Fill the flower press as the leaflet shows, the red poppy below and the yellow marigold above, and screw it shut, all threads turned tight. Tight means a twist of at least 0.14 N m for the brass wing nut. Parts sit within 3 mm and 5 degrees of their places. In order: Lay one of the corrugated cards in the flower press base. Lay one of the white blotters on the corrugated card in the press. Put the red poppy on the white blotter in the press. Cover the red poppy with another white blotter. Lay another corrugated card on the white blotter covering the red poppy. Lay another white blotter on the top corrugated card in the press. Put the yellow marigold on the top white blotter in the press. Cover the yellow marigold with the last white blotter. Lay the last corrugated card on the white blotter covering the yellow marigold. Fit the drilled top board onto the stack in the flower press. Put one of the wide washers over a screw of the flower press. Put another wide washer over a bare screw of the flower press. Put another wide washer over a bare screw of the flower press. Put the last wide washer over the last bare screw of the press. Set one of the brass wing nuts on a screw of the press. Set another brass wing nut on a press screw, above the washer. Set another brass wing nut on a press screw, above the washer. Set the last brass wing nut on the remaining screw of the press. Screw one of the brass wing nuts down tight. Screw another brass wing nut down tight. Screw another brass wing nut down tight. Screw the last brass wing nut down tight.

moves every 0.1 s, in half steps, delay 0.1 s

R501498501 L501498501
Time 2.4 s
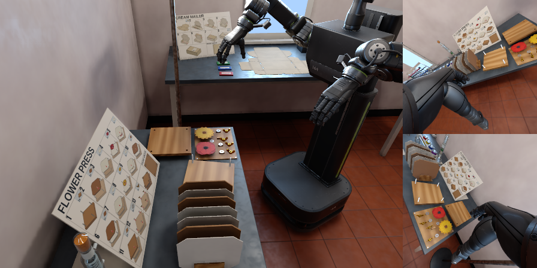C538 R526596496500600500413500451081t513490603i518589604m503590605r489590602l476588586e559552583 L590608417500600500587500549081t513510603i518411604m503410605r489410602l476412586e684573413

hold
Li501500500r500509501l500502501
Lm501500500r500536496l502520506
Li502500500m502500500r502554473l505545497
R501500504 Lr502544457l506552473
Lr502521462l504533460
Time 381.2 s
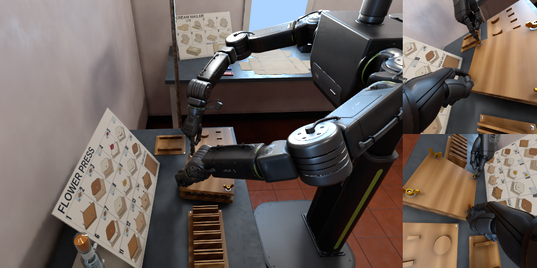C538 R492659447516596524450529419000t528566580i524592603m505534554r492531549l482531546e533591517 L489663391506599492561490422000t528434579i523406601m504467554r492468550l482469546e550578339

Ri497495502 L515504492i502503501
Ri497496501 L512504489
Ri497495501 L509502486i502504501
Ri497496501 L508502485i502504502
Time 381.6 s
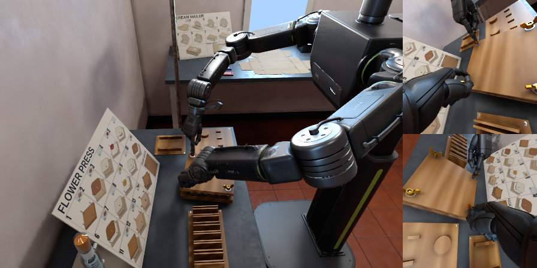C538 R492659447516596524450529419000t528566580i524592603m505534554r492531549l482531546e533591517 L491663390506599492561490422000t528434579i524406601m504467554r492468550l482469546e551578338

Ri497497501 L507502483i501505502
Ri497497501 L504502480
L501502480i499508503
Ri497497501 L498502480
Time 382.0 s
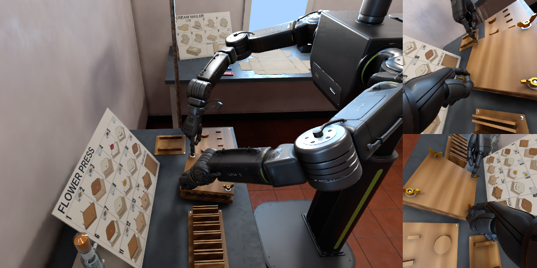C538 R492659448516596524450529419000t528566580i525593602m505534554r492531549l482531546e533591517 L492663388506599492561490422000t528434579i527402600m504467554r492468550l482469546e553578336

Ri497496501 L495502483i498508503
Li497511505
Ri496494501 L497502487i496513505
Ri496494502 Li495516506
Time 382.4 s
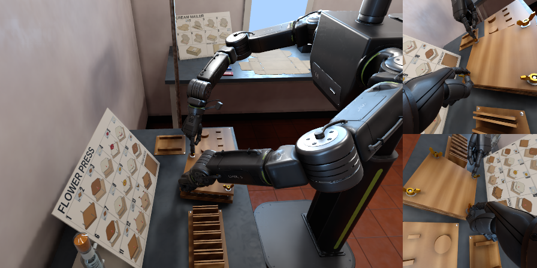C538 R492659448516596524450529419000t528566580i525594601m505534554r492531549l482531546e533591517 L491663386506599492561490421000t528434579i530400598m504467554r492468550l482469546e553579335

Li494516506
Ri496494503 Li493516506
Ri496495502 Li492517506
Ri496494502 Li492518506
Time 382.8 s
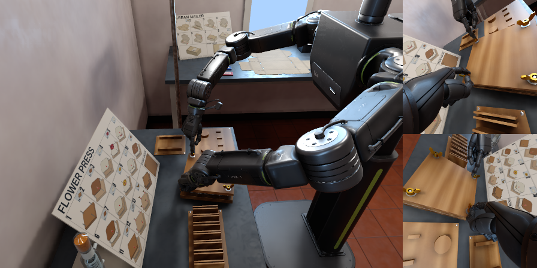C538 R492659448516596524450529418000t528566580i525594601m505534554r492531549l482531546e533591517 L491663386506599492561490421000t528434579i530402599m504467554r492468550l482469546e553579335

Ri496493503 Li492519507
Ri496493503 Li491519507
Ri496494503 Li490520507
Ri496492503 Li490521506
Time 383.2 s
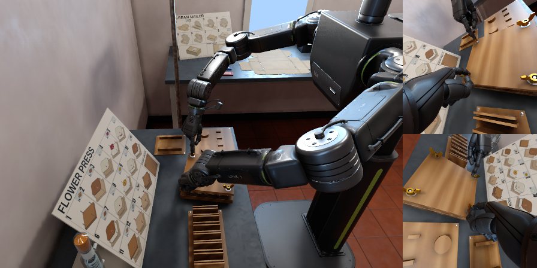C538 R492659448516596524450529418000t528566580i525594601m505534554r492531549l482531546e533591517 L491663386506599492560490421000t528434579i528403599m504467554r492468550l482469546e553579335

Li490520506
Li490521506
L498502491i490521506
Ri496491503 L497502497i490522506
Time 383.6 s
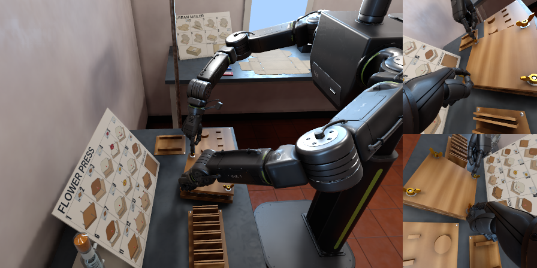C538 R492659448516596524450529418000t528566580i525594601m505534554r492531549l482531546e533591517 L491663387506599492560490421000t528434579i526404600m504467554r492468550l482469546e553579335

L498502507i490523506
L499500514i491523505e487490512
Ri496491503 L499496517
Ri496491503 L499488517
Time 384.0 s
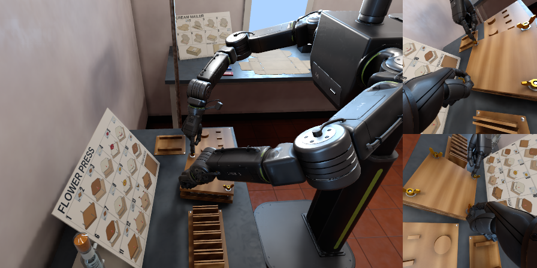C538 R492659447516596524450529418000t528566580i524593602m505534554r492531549l482531546e533591517 L492663389506599492560490421000t528434579i521411603m504467554r492468550l482469546e552578336

R504518504 L498476510496498498500i495517502
R504512504 L493466501492498494500i497514502
R503504503 L485460492482498486500i498511501
R503494500 L478462487474498480500i499510501
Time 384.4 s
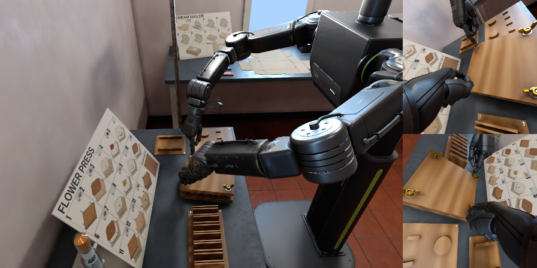C538 R492659447517595525450530419000t528566580i524592602m505534554r492531549l482531546e533591517 L491660391508599489560487421000t528434579i518419605m504467554r492468550l482469546e551575338

R500486500507500499500 L478472487472500477500i500506501
R497480503500500503500 L482480492474500480500i504490499
R491484505487500509500i499496502e507494520 L489486496482500486500i505486498
R485494508475502517500i500499500e516504534 L499490499i506487497
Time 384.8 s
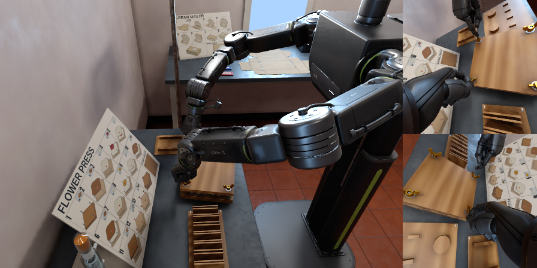C538 R491657447517595526450531419000t528566580i521585604m505534554r492531549l482531546e533590516 L488656388519595476558469425000t528434579i519421606m504467554r492468550l482469546e546571343

R485504508471502518500i500502500 Li504492498
R487508506471500518500i502504499 L503498500i502493498
R490506504479500513500i503506498
hold
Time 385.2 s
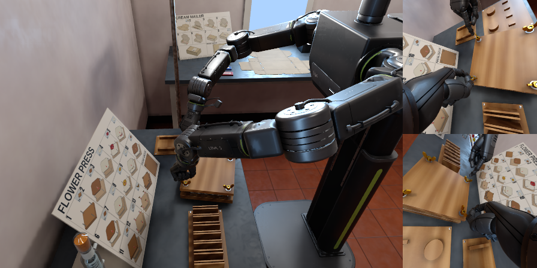C538 R488657448508599512448514416000t528566580i522587604m505534554r492531549l482531546e536591522 L488655388521594473558466426000t528434579i524409603m504467554r492468550l482469546e545570345

Ri502504498
R501500501
hold
hold
hold
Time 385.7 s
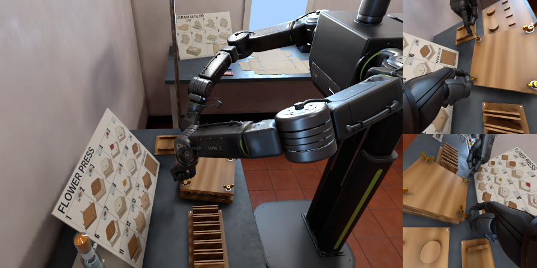C538 R487658448506599509447510416000t528566580i524592602m505534554r492531549l482531546e537592524 L488655388521594473558466426000t528434579i524408602m504467554r492468550l482469546e545570345

hold
L504498499
L506498500
hold
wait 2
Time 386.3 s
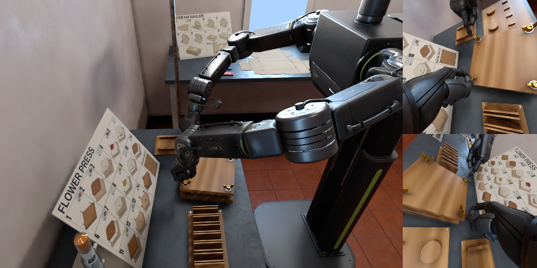C538 R487658448506599509447510416000t528566580i524592602m505534554r492531549l482531546e537592524 L488655388521594473558466426000t528434579i524408602m504467554r492468550l482469546e545570345

hold
L501500499
R501502499 L501504499499500501500
R501506499 L503512497
R501514499 L504522499
R503522500 L504532499
R503524500 L506536498
